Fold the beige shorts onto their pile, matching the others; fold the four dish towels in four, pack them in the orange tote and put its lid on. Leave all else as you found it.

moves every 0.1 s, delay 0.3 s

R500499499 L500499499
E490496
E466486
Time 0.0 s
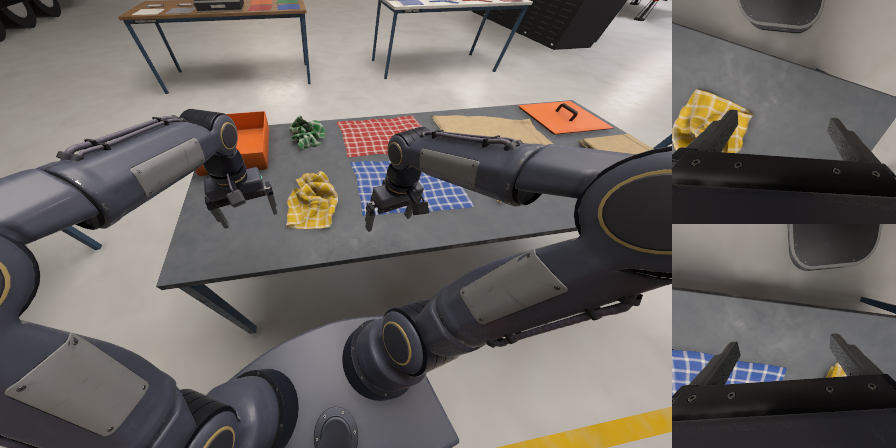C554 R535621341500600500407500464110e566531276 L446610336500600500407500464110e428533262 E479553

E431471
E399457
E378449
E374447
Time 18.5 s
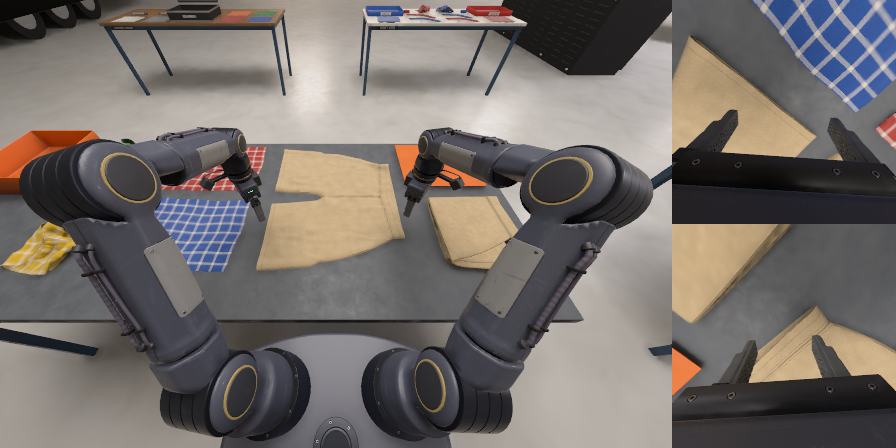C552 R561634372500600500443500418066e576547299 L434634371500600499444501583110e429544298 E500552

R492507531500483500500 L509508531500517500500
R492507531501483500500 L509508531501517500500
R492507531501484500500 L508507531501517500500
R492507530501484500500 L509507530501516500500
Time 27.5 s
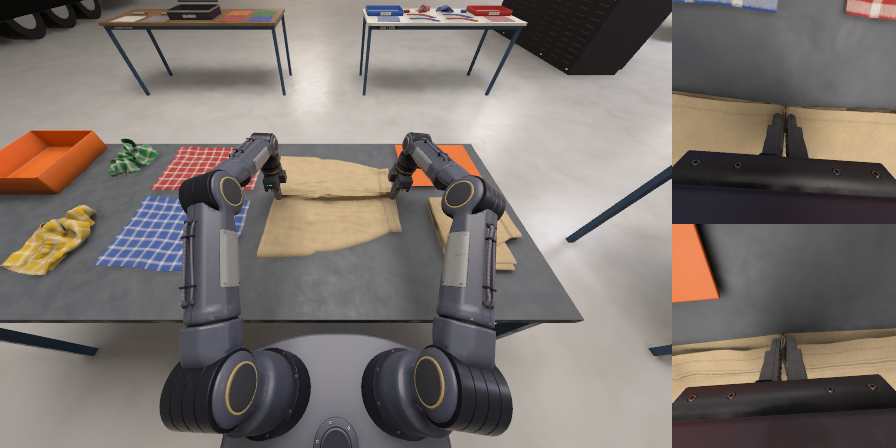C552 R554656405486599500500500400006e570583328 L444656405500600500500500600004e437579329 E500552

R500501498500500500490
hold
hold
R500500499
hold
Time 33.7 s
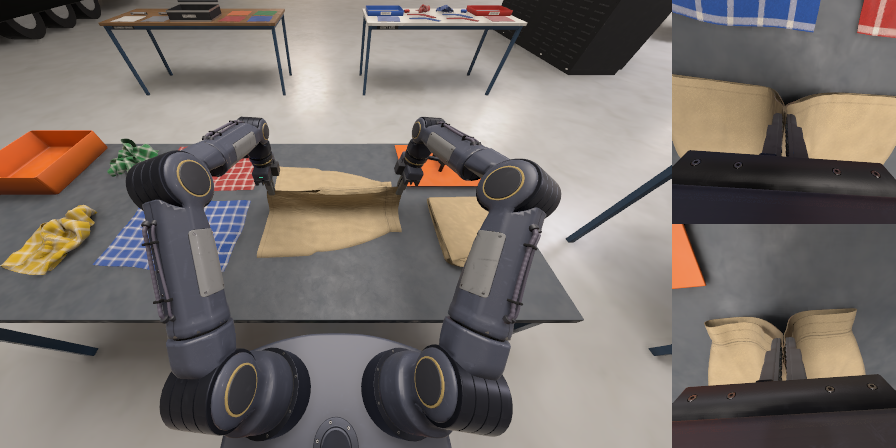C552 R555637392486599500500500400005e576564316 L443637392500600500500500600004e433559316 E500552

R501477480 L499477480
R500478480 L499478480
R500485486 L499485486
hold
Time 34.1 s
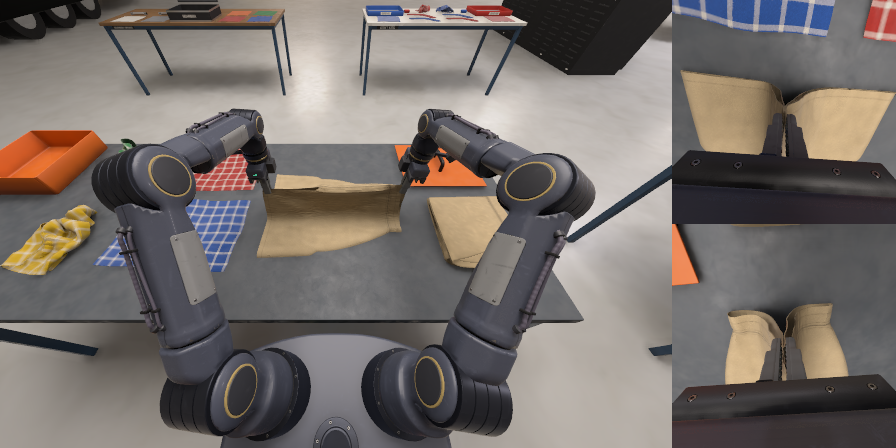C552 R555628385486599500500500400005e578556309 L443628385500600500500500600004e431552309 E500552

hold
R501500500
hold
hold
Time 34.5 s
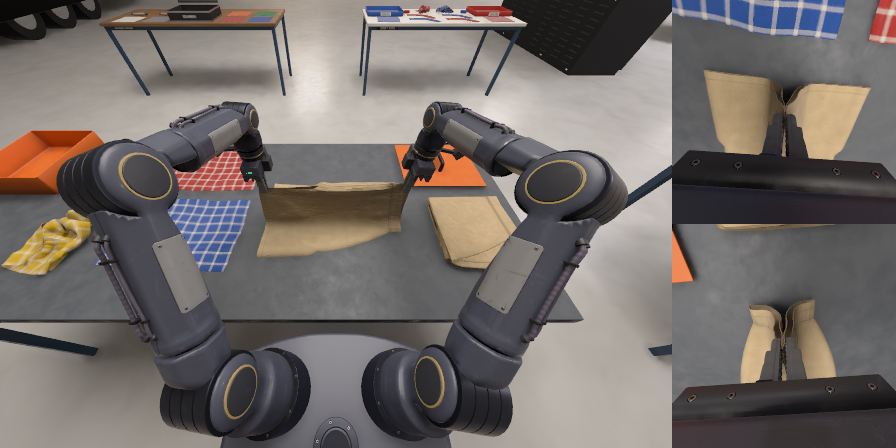C552 R555622380486599500500500400005e579552304 L443622380500600500500500600004e430547304 E500552

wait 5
R501490492 L499490492
R501481485 L499480485
R501475480 L499475480
R501476479 L499476480
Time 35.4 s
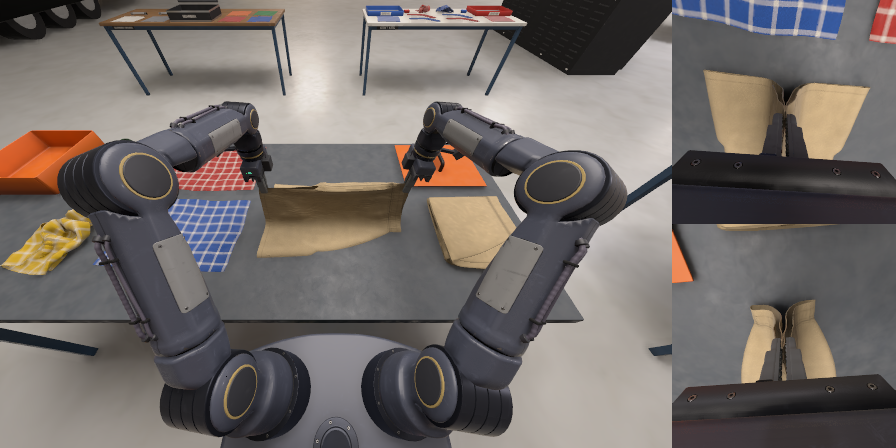C552 R555622380486599499500500400005e579552304 L443623380500600500500500600004e430547304 E500552

R501477480 L499478480
R501478480 L499478480
R501478478 L499478479
R501479478 L499479479
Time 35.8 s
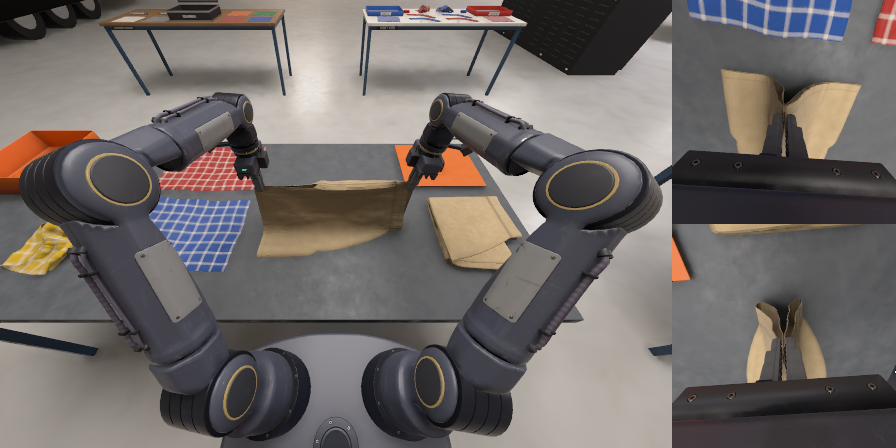C552 R555614373486599500500500400005e580547297 L443614373501600500500500600004e429542296 E500552

R501480478 L498480478
R501480478 L498481478
R501481477 L499482478
R501482477 L499482477
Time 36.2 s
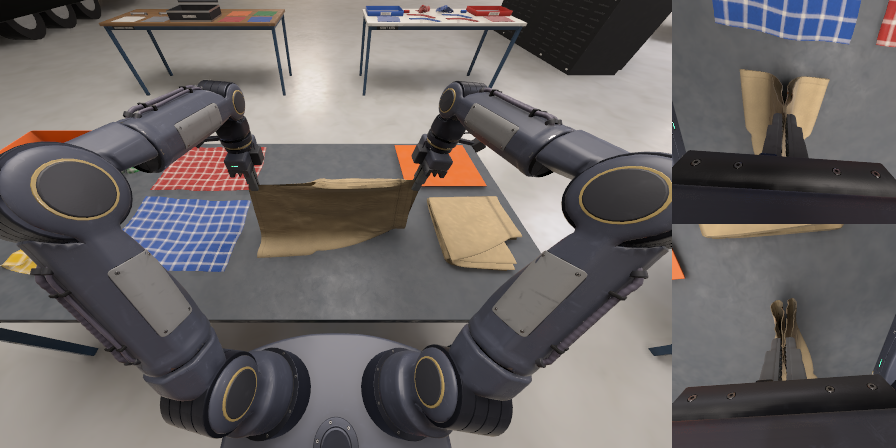C552 R555606365486599500500500400005e580542288 L443606365501600500500500600004e427538288 E500552

R501483476 L499483476
R501484476 L499484476
R501484475 L499484476
R501485475 L499485476
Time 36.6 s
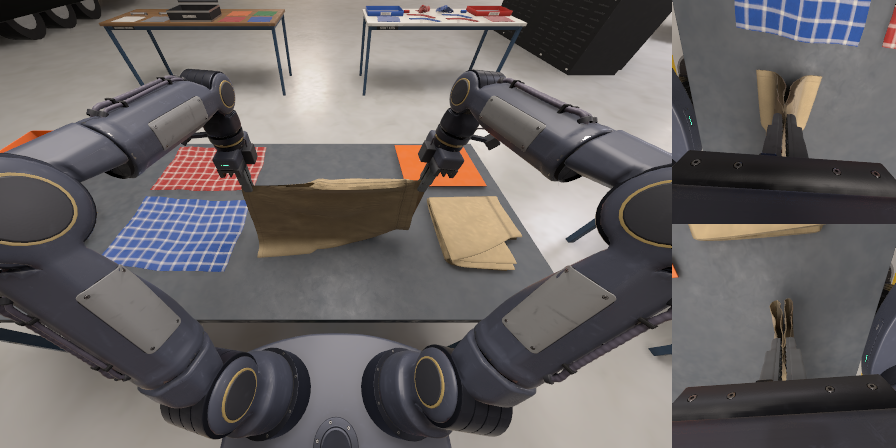C552 R555599356486599500500500400005e580538279 L443598356501600500500500600004e426535279 E500552

R501485475 L499486475
R501486474 L499486474
R501487474 L499487474
R501487473 L499487473
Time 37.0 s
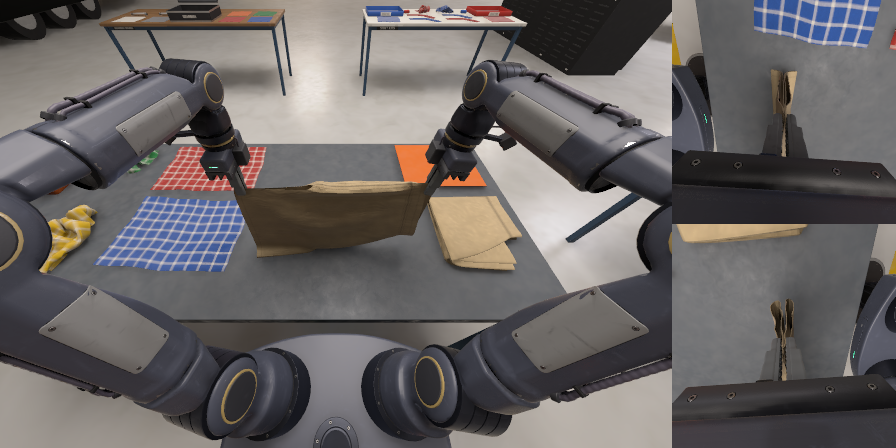C552 R555592347486599500500500400005e580535270 L443592347501600500500500600004e424533270 E500552

R501487473 L499487473
R502488472 L500488472
R501489471 L500489472
R501489471 L499489471499500501500
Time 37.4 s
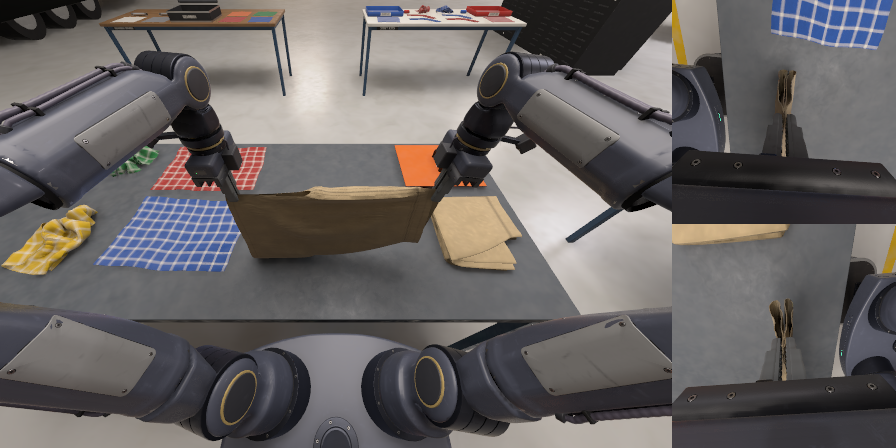C552 R555587336486599500500500400005e579533260 L442587336501600500500500600004e422532261 E500552

R501489471 L499490471
R501491472 L499491473
R501494482 L499494482
R501497492
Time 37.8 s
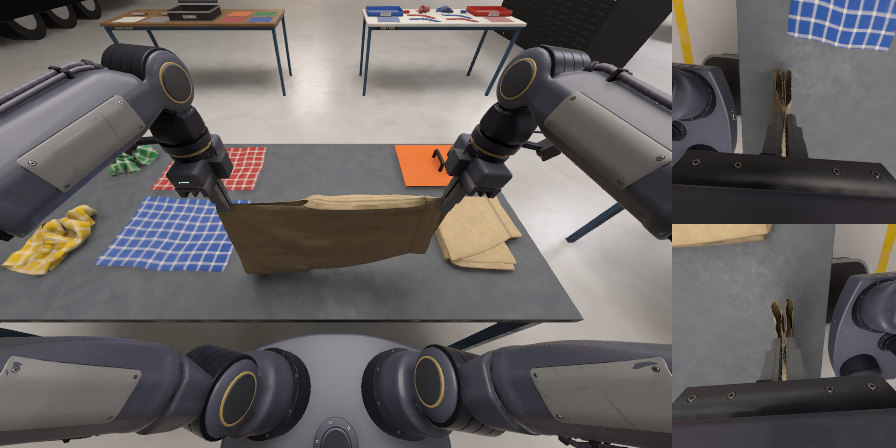C552 R555583325486599500500500400005e578532249 L443583325500600500500500600004e419532251 E500552

hold
hold
L499499499
hold
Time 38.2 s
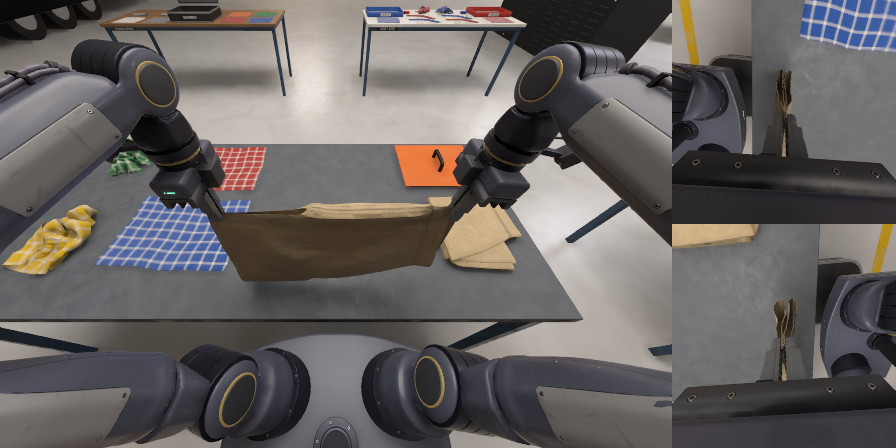C552 R555581318486599500500500400005e577532242 L443581318500600500500500600004e418533245 E500552

hold
hold
hold
hold
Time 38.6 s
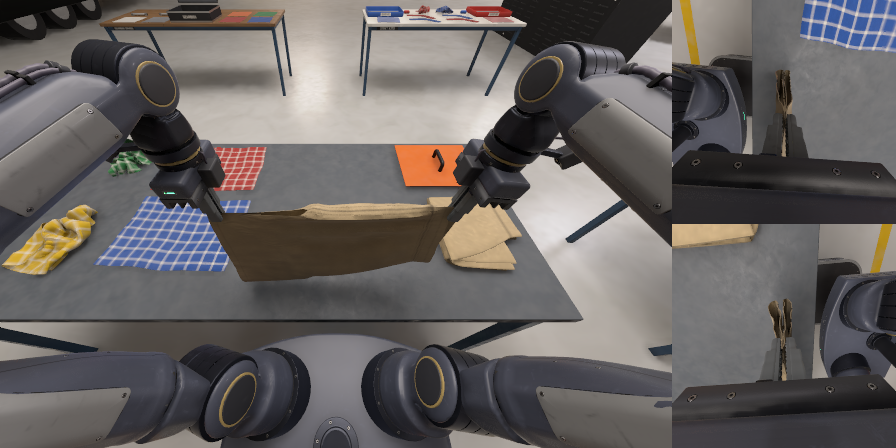C552 R555581318486599499500500400005e577532242 L443581318500600499500501600004e418533245 E500552

hold
hold
hold
hold
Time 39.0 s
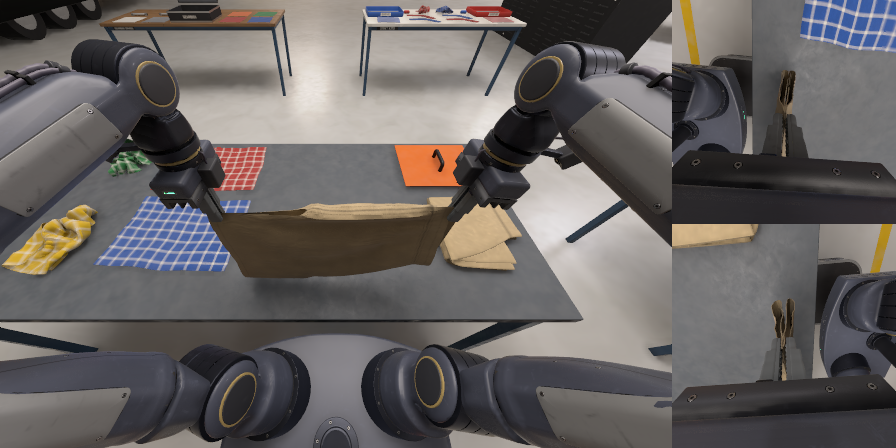C552 R555581318486599499500500400005e577532242 L443581318500600499500501600004e418533245 E500552

hold
hold
hold
hold
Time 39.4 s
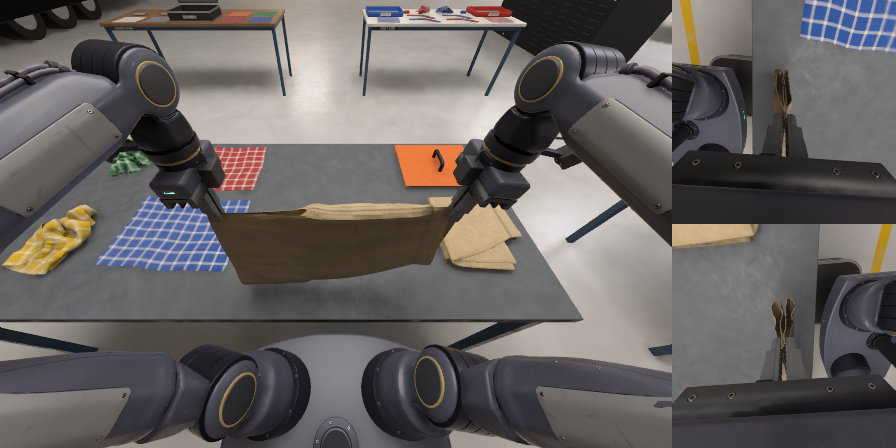C552 R555581318486599499500500400005e577532242 L443581318500600499500501600004e418533245 E500552

hold
hold
hold
hold
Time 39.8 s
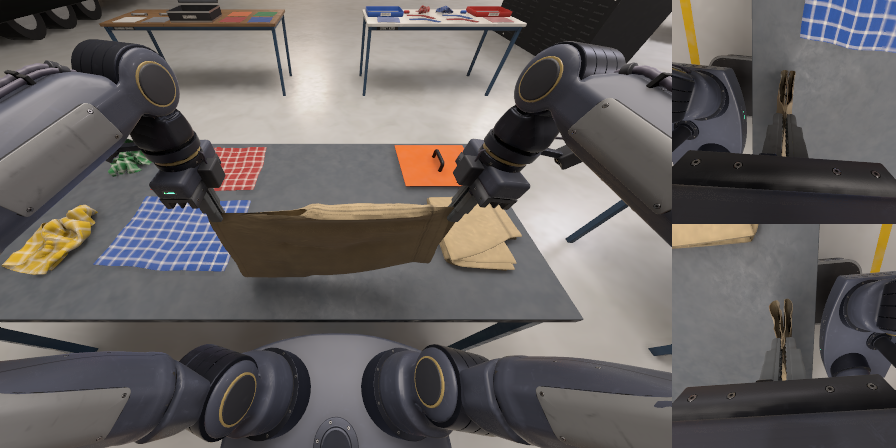C552 R555581318486599499500500400005e577532242 L443581318500600499500501600004e418533245 E500552

hold
hold
hold
hold
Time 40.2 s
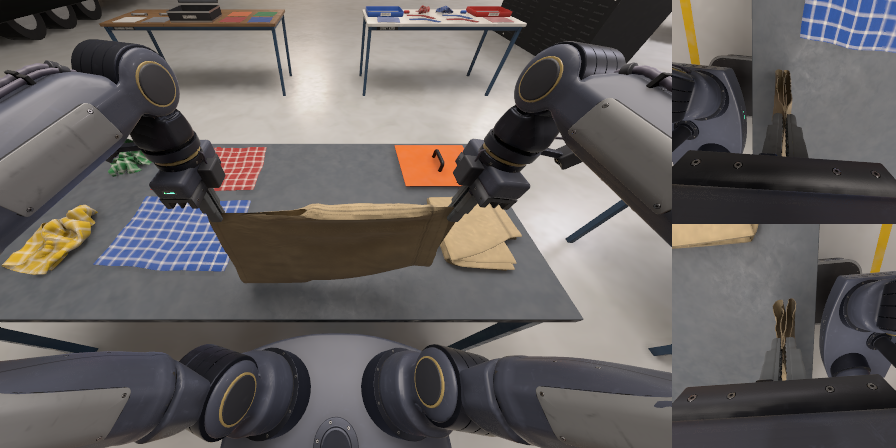C552 R555581318486599499500500400005e577532242 L443581318500600499500501600004e418533245 E500552

hold
hold
hold
hold
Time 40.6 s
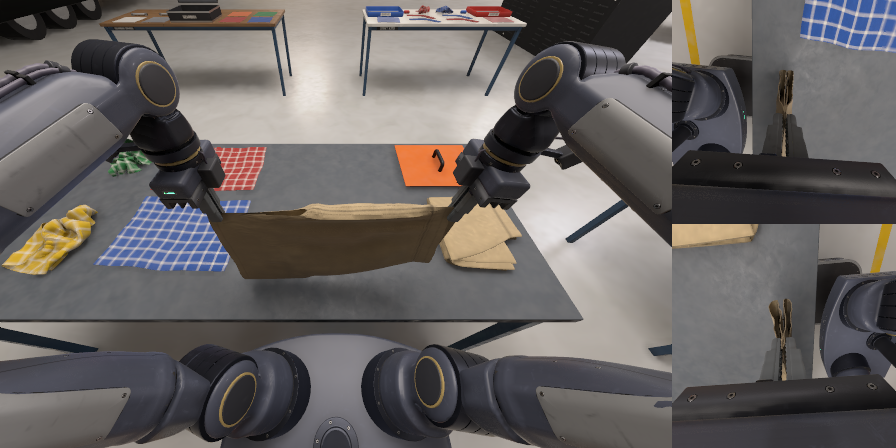C552 R555581318486599499500500400005e577532242 L443581318500600499500501600004e418533245 E500552

hold
hold
hold
hold
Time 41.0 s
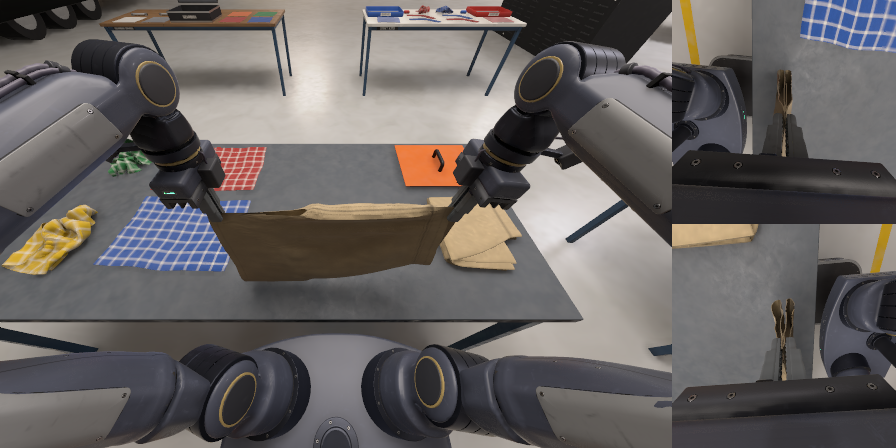C552 R555581318486599499500500400005e577532242 L443581318500600499500501600004e418533245 E500552

hold
hold
hold
hold
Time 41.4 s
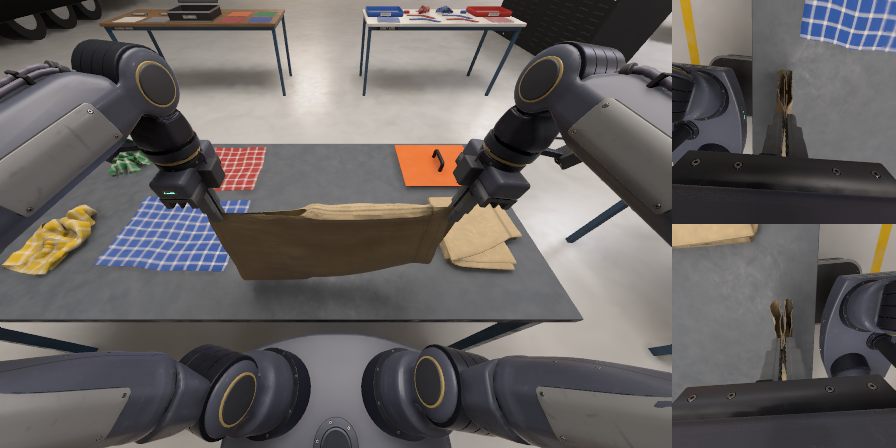C552 R555581318486599499500500400005e577532242 L443581318500600499500501600004e418533245 E500552

hold
hold
hold
R501509503 L499510503
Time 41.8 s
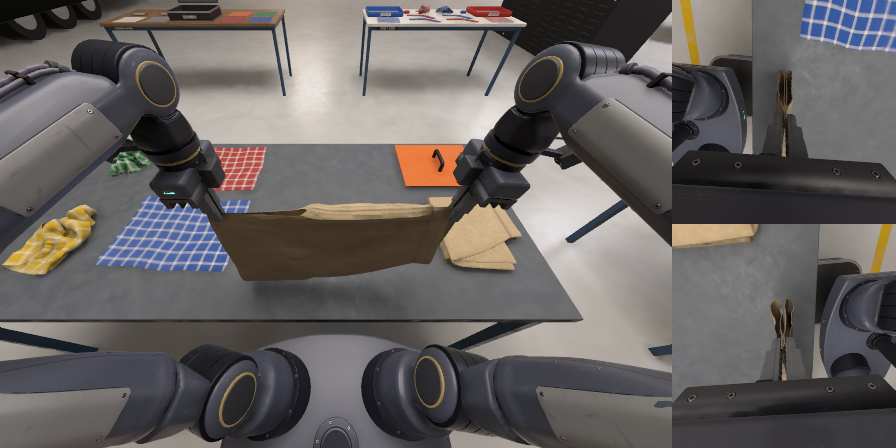C552 R555581318486599499500500400005e577532242 L443581318500600499500501600004e418533245 E500552

R501520506 L499520506
R501524509 L499524508
R501523510 L499523509
R502521511 L499521511
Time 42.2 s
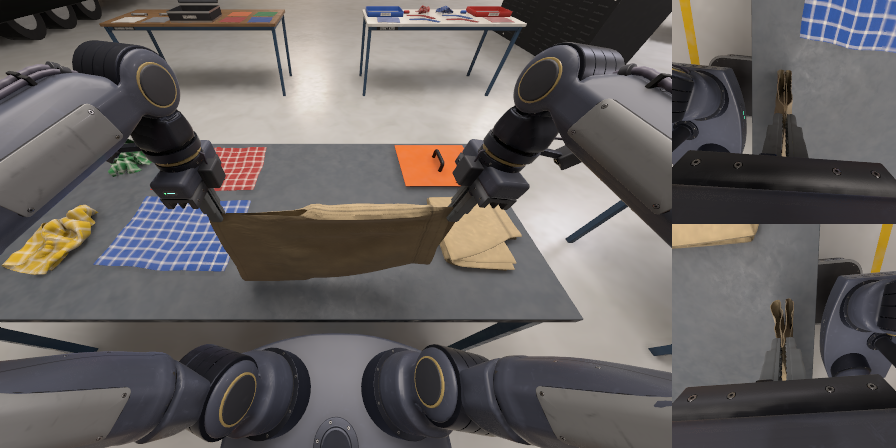C552 R555582319486599500500500400005e577532242 L443582318500600500500500600004e418533245 E500552

R502520512 L499520513
R501519514 L499519514
R501518515 L499518515
R501517516 L499517516
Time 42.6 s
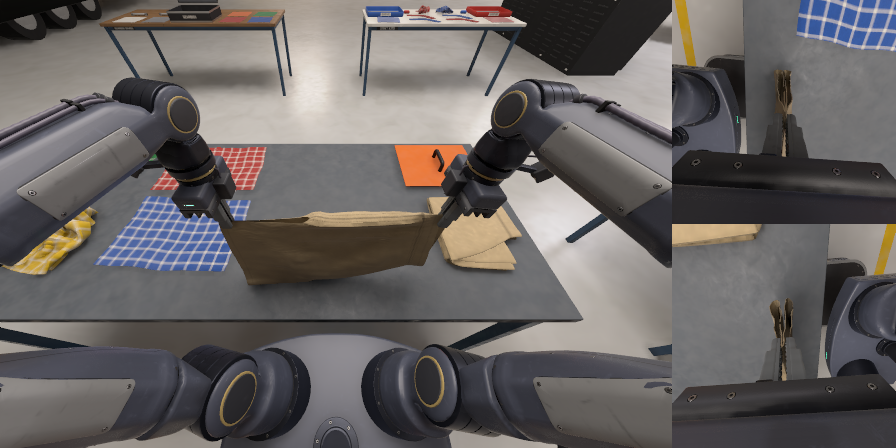C552 R555592322486599499501499400005e578532246 L443592322500600499500501600004e419532248 E500552

R501516517 L499516517
R501515517 L499515518
R501515518 L499515518
R501516518 L499516519
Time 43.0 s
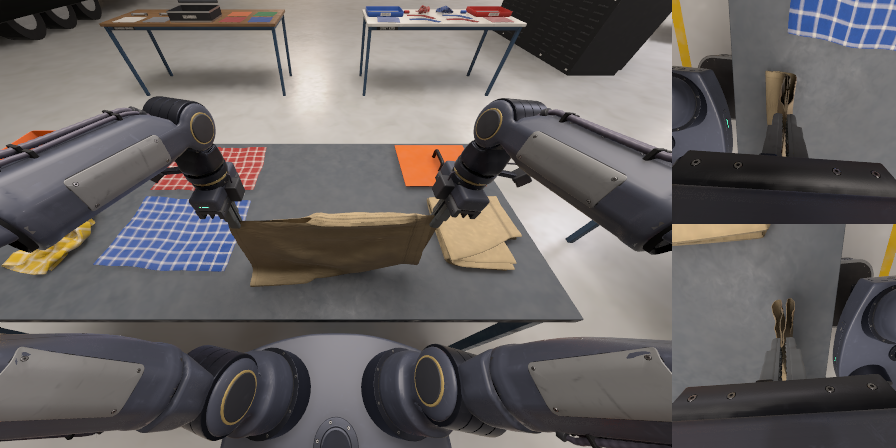C552 R555600329486599499501499400005e579532253 L443600328500600499500501600004e420532254 E500552

R501516519 L499516519
R501515519 L499515518
R501515518 L498516519
R501516517499500500500 L498517518499500500500
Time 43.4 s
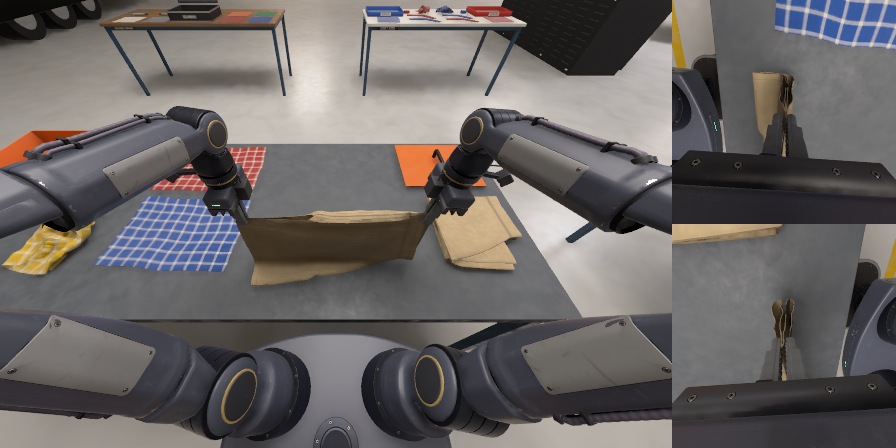C552 R555606336486599499501499400005e580533261 L443606336500600499500501600004e422532262 E500552

R501517518497500499500 L499517518497500500500
R501518519496500499500e505511531 L499517518496500501500
R501518519496500499500e505513530 L499518519496500501500
R501518518496501500500 L499518519496500500500
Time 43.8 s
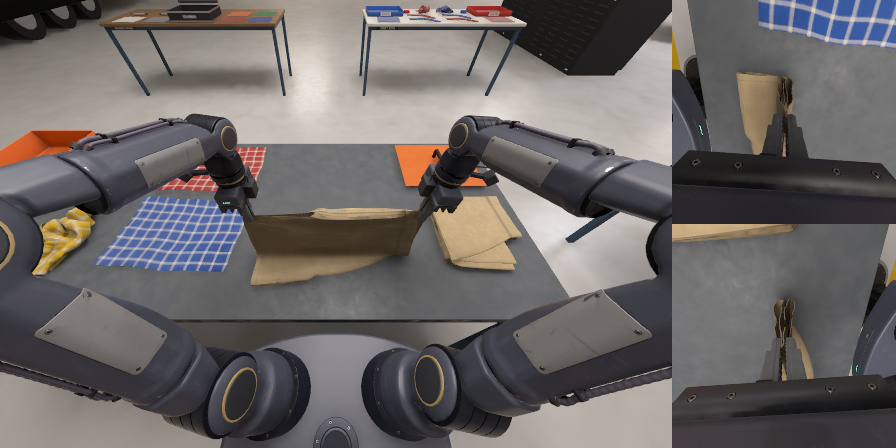C552 R555613344485599499501499400005e581535270 L443613343500600498500502600004e423533271 E500552

R501517518496501500500 L498518519496500500500e509510530
R501517519496500500500 L498518519496500501500
R501518519496500499500 L499518519497500501500
R501518519496500499500 L499518519496500500500
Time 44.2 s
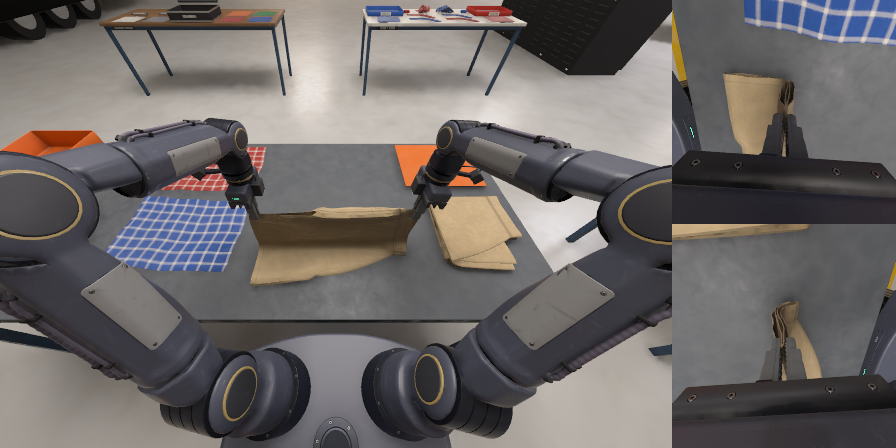C552 R555620351486599493500493400005e582540282 L443620351500600492500508600004e425536283 E500552

R501517518496500499500 L498518518496500500500
R501517519496500500500 L499518519496500501500
R501517519496500500500 L499517519496500501500
R501517518496500499500 L499517519496500500500
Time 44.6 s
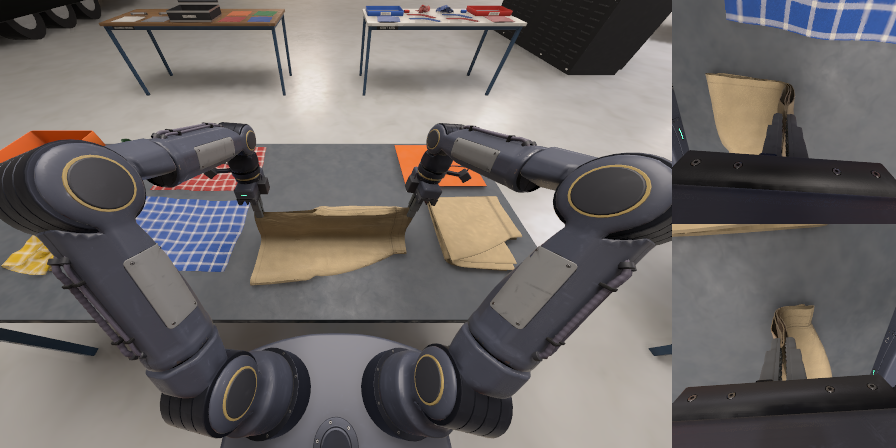C552 R555628359486598487500487401005e582546294 L443628359500599487500513599004e428541294 E500552

R501517518496500499500 L498517518496500500500
R501516517496500499500 L498516517496500501500
R501515517496500500500 L499515517496500501500
R501515517497500500500 L499515518497500500500
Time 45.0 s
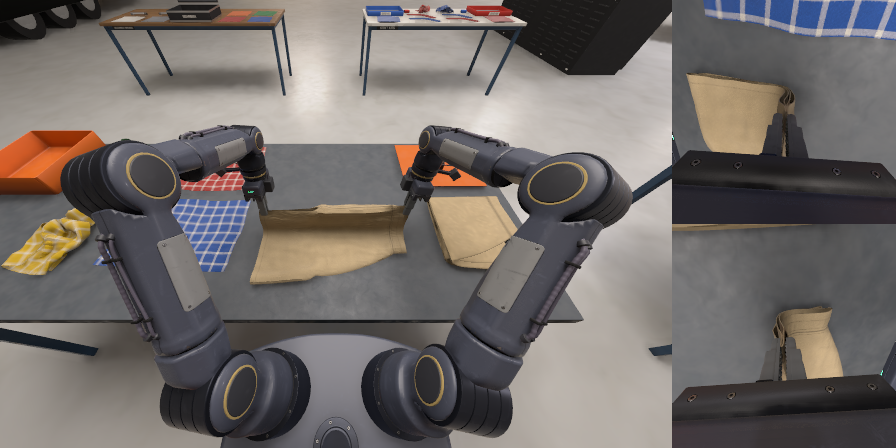C552 R555635367486597481500481402005e580554305 L443635367500598481500519598004e431549305 E500552

R501514517497500500500 L498515517497500500500
R501513516497500499500 L498514516497500501500
R501513516497500499500 L499514516497500501500
R501513515497500499500 L499514516498500500500
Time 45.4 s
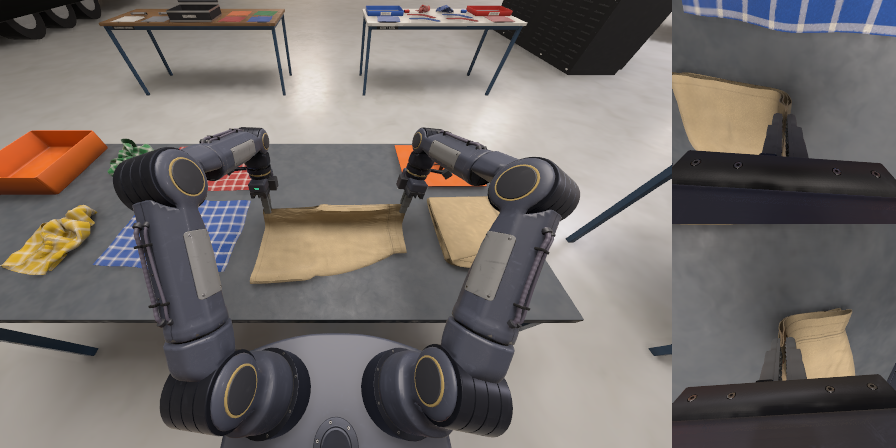C552 R555641374486596476500476403005e578562314 L443641374500597475500525597004e433557315 E500552

R501513515497500500500 L498514515498500500500
R501513516497500500500 L498513515497500500500
R501513516497500499500 L499513516497500501500
R501513515497500499500 L499513516497500501500
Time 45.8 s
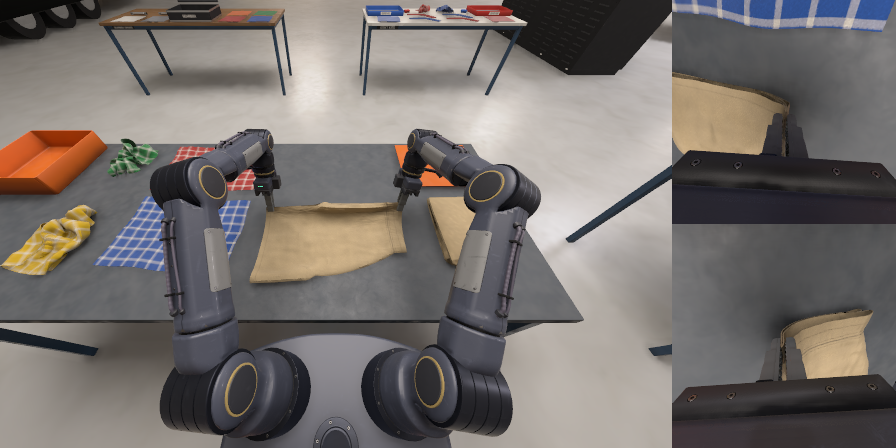C552 R555647381486595472500471404005e574572322 L443647381500596471500529596004e435567323 E500552

R501511513 L498511514
R501507508499500500500 L498507508499500500500
hold
hold
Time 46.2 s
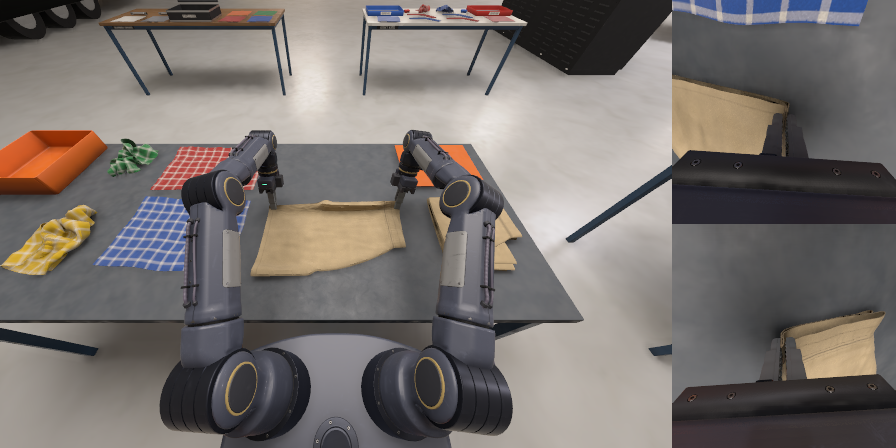C552 R555652388486594467500467406005e568584329 L443652387500594467500533594004e439581330 E500552

hold
R501499498500500499517 L499500499500500501518
hold
hold
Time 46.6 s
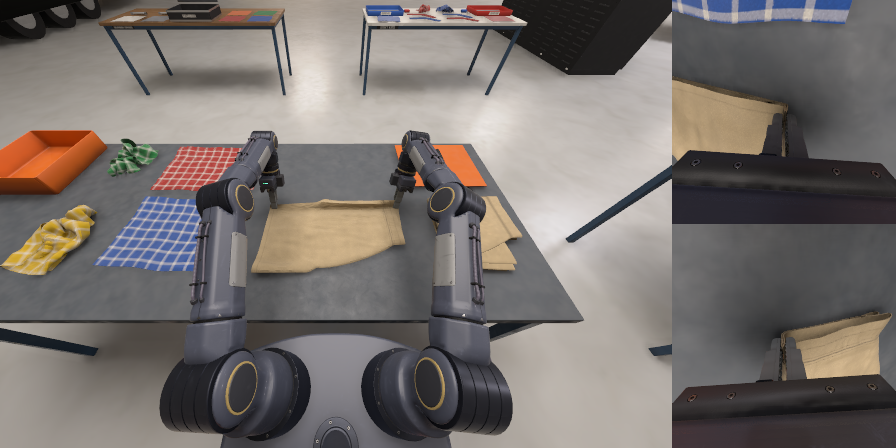C552 R555654390486593467500466406005e566590331 L443654390500594466500534594004e440586332 E500552

hold
L500500499
hold
hold
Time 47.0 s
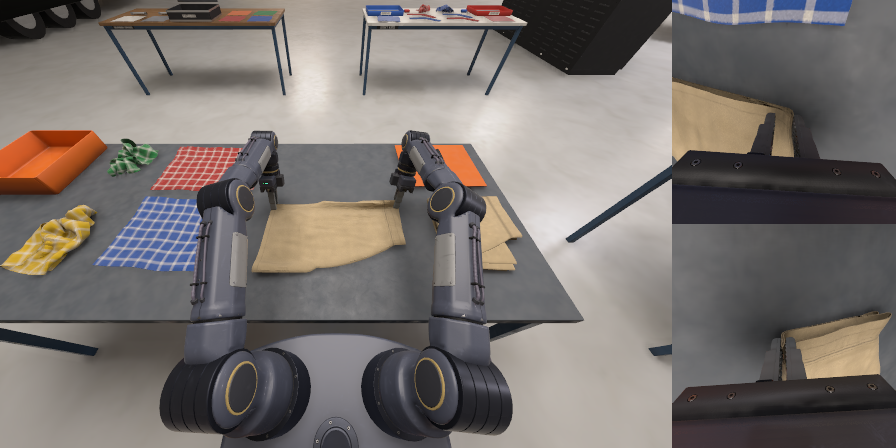C552 R555654390486593466500466406005e566590331 L442654390500594466500534594022e440587332 E500552

hold
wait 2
L500499497
R499499498
hold
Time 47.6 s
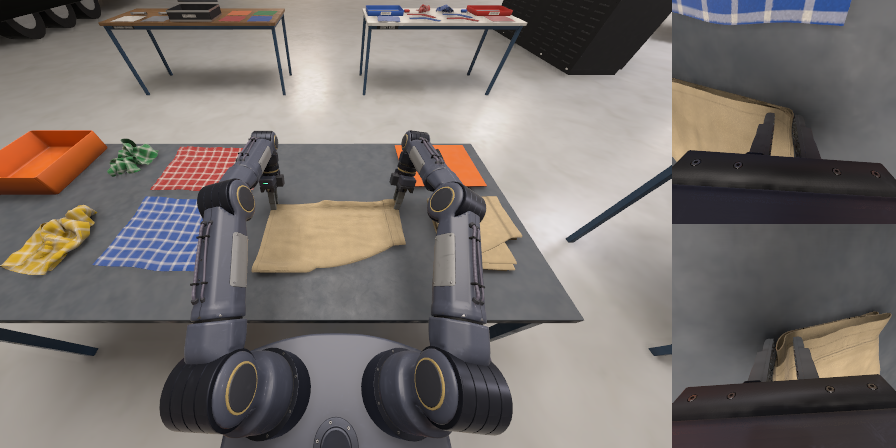C552 R555654390487593466500466406022e566590331 L442654390500594466500534594022e440587332 E500552

hold
hold
R500497504503500500500 L500497504503500500500
R501494509505500500500 L499494509505500500500
R501490510506500500500 L499491511506500500500
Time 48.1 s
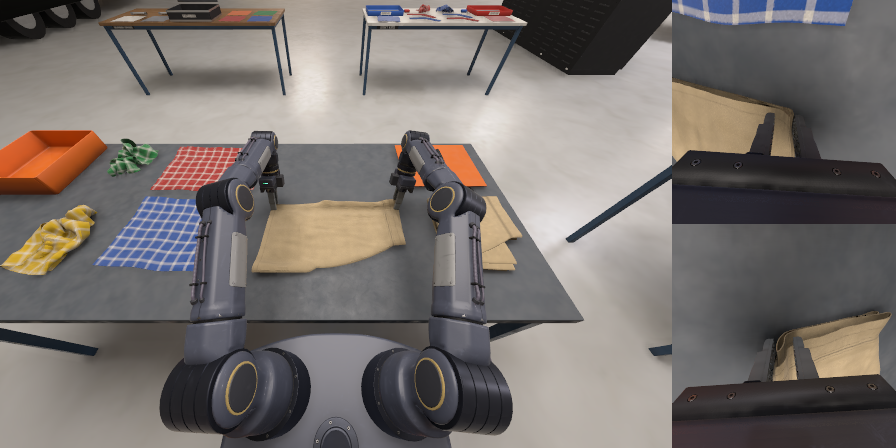C552 R555654390487593466500466406022e566590331 L442654390500594466500534594022e440586332 E500552

R501490508506500500500 L499491509507500499500
R502489506507500501500 L499489506507500499500
R502488504507501500500 L499487503507499500500
R503486502508503497500 L499486502508497501500
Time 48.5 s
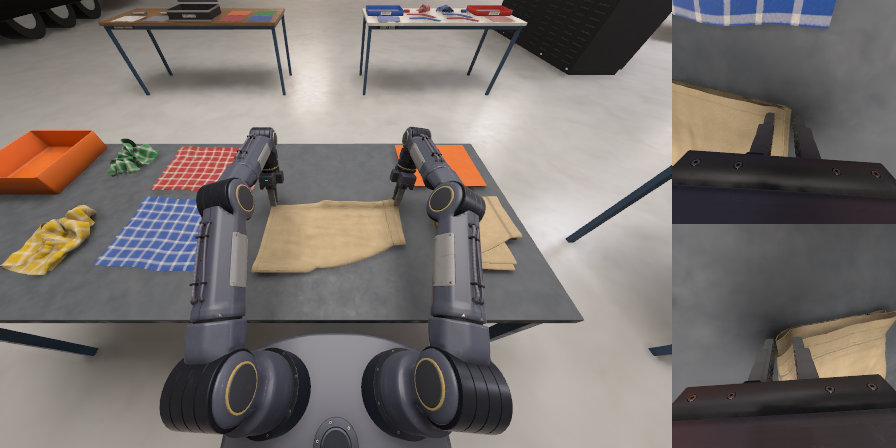C552 R555652394487595472500472404022e565589331 L442652393500596472500528596022e440586332 E500552

R503483500509505494500 L498483500509494501500
R505480498509507493500 L496481498510492501500
R506480497509508493500 L496480497510492501500
R507481496509508493500 L495480496510492501500
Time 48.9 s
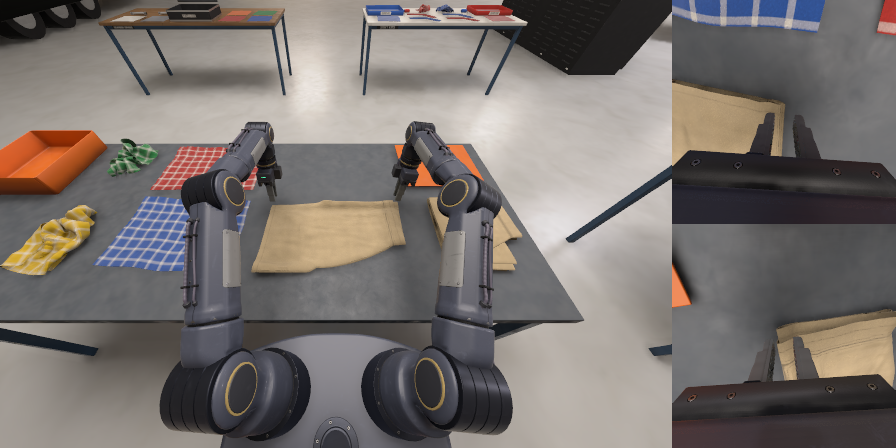C552 R556647396488598483497483402022e568582328 L441647395500598483497517598022e438578328 E500552

R506482495509508493539 L495482495509491500538
R505483493506511495500 L495483493506488500500
R504485489502514498500 L496486490502485500500
R505487485500517500500 L496487485500484500500
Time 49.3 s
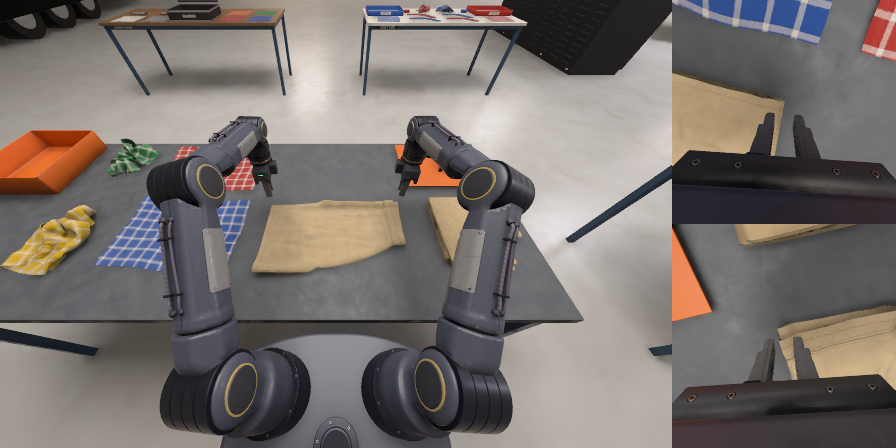C552 R559639395497600496485496401022e570568321 L440639395500600496485504599022e435565321 E500552

R505488481500517500500 L495488481500483500500
R505488477500517500500 L495487477500483500500
R505489475500517500500 L495489475500483500500
R505490472500517500500 L495490472500483500500
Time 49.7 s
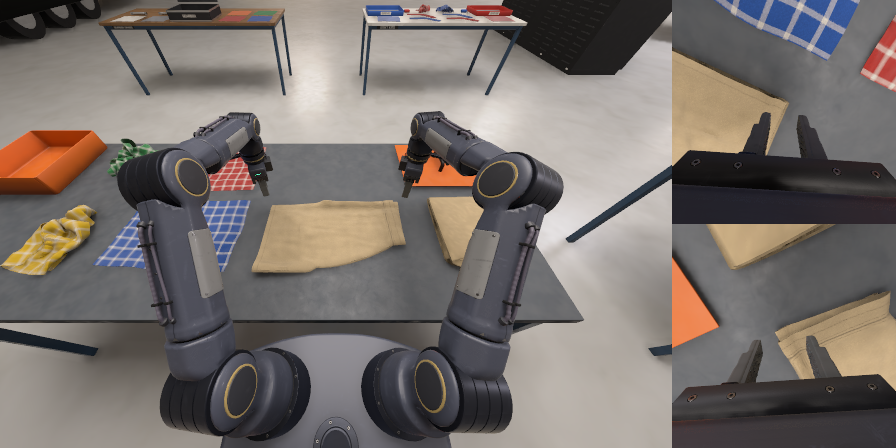C552 R561633390500600500465500406060e571560314 L438634390500600500465500594039e434557314 E500552

R505490469500517500500 L495491469500483500500
R505492467500517500500 L495492467500483500500
R505493467500516501500 L496493467500484500500
R503496478499509501500 L497495479499491500500
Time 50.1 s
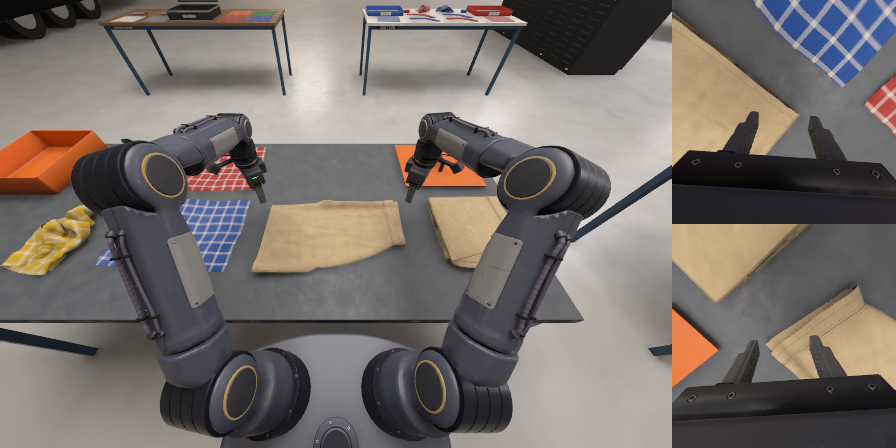C552 R563629380500600501443501418061e573551306 L436629380500600501443500582060e432548306 E500552

R502498491499503500500 L499498491499497500500
hold
hold
R499499499500500500500
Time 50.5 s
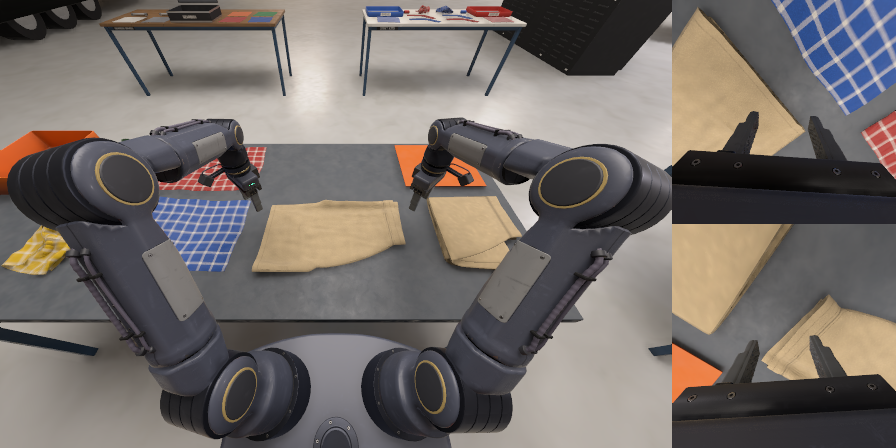C552 R564627370500600500430500429061e575544296 L434627370500600500429500571060e430541296 E500552

hold
R488500504500503500507 L508499492500497500508
R469500512500508500500 L524500478500492500500
R454501517500512500500 L536501469500488500500
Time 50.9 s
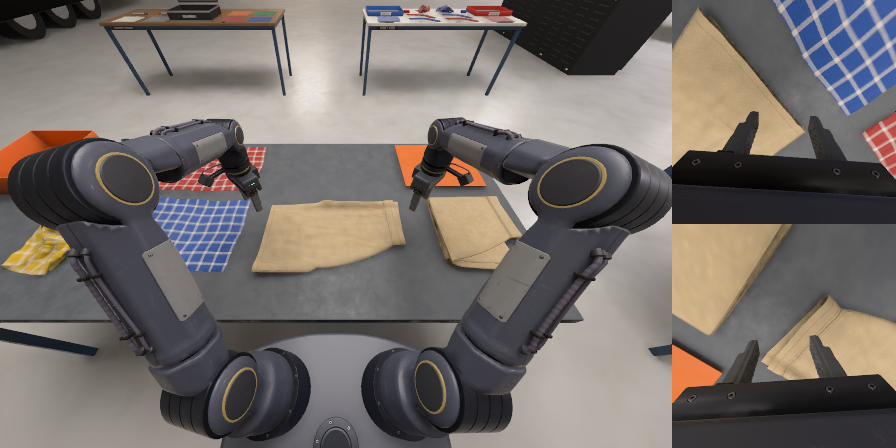C552 R564627370500600500429500429061e575544296 L434627370500600500429500571060e430541296 E500552

R450502519501514500500 L539502466500486500500
R452504518501514500500 L537503468500486500500
R454505517500513500500 L535504470500487500500
R457506515500513500500 L534506473500487500500
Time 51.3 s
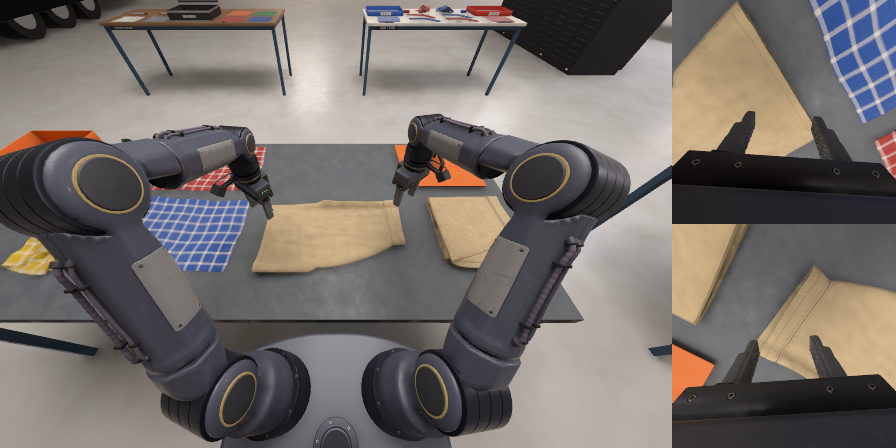C552 R551628375500600500421500438067e570546301 L445628361500600500421500561068e432538291 E500552

R458507514500514500500 L534507474500486500500
R461508513501514500500 L532508476500486500500
R462509512501514500500 L531508478500486500500
R464509510500513501500 L530509481500486499500
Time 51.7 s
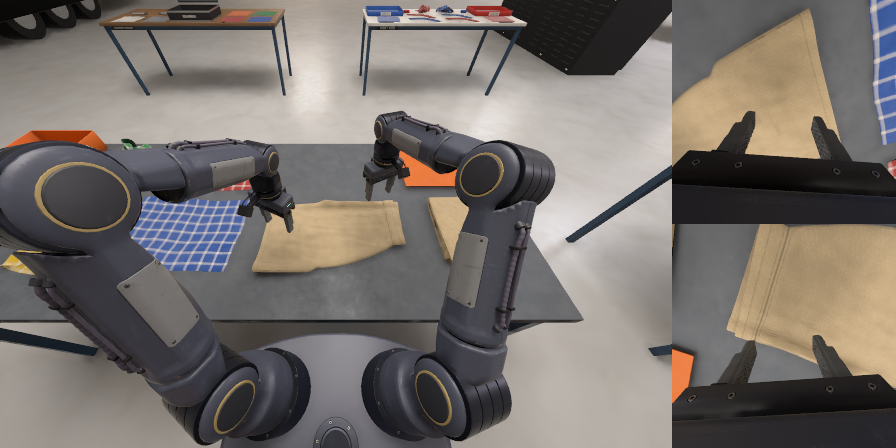C552 R532630382500600500411500455068e558551310 L459630349500600501411499545068e436534284 E500552

R466510509500513501500 L529510483499486499500
R469511507501514500500 L527511486499486500500
R470512506501514500500 L526511488500487500500
R472512504500513500500 L525512491500487500500
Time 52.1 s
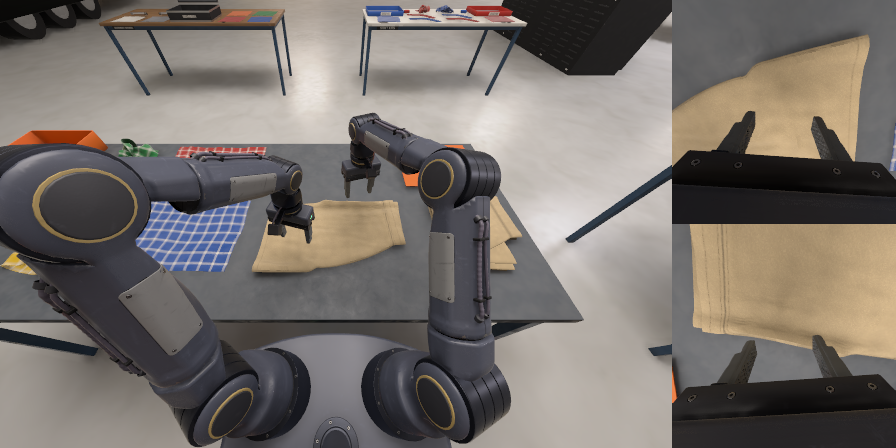C552 R517634388500600499404500473068e547557316 L472634341500600501404500526068e441533282 E500552

R474512502500513500500 L524512494500486500500
R476515500500511500500 L523515497500489500500e524504509
R476519499 L524519498
R479522499 L521522499
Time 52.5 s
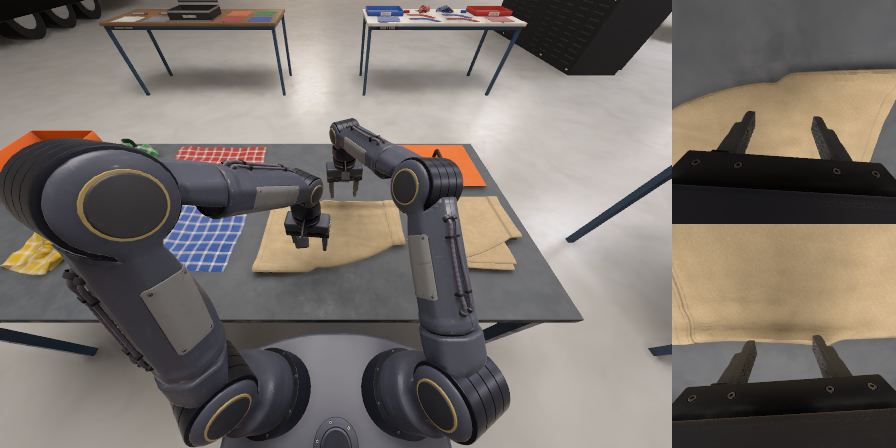C552 R505639390500600500400500493068e538563320 L483639337499600500400499507068e448533284 E500552

R483524499 L517524499
R490520499 L511521499
R495516499 L506516499
R499511499 L501511499
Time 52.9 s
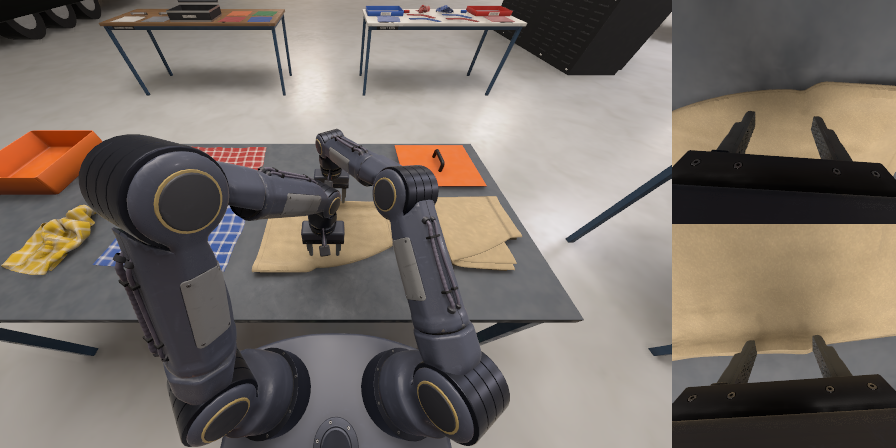C552 R495648390500600499400500500068e530569322 L491647336499600500400499500068e457535288 E500552

R501509499 L500509499
R501507500 L500507499
R501505499 L500505499
R500503499
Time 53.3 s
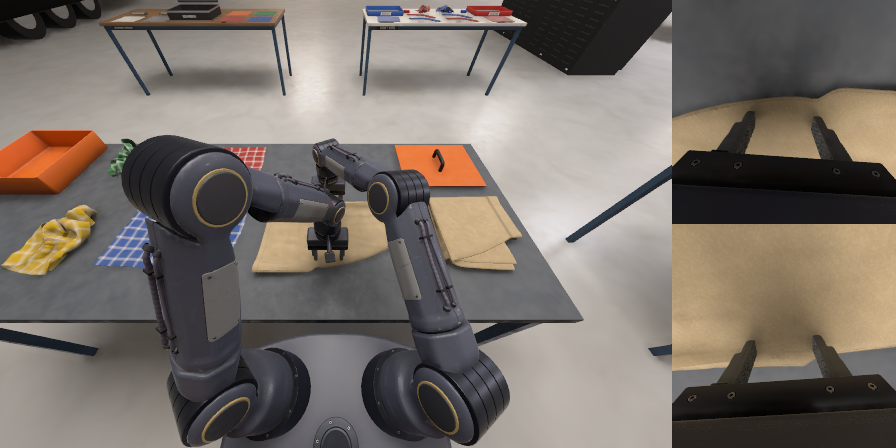C552 R493654390500600500400500500068e528573324 L494654336499600500400499500068e462538292 E500552

L500501500
hold
hold
L500500499
R500501499500500500492 L500500499500500500492
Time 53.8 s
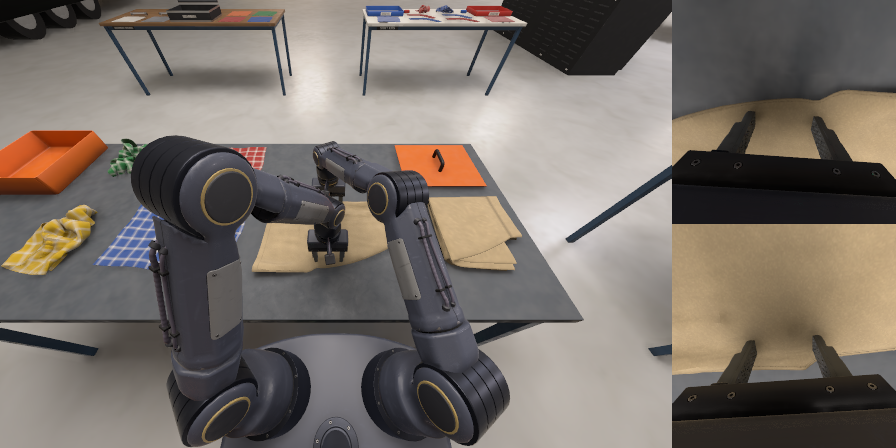C552 R493656391500600500400500500068e528574324 L494656336500600500400500500068e463539294 E500552

hold
hold
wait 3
R501501498500500500493 L500500499500500500493
hold
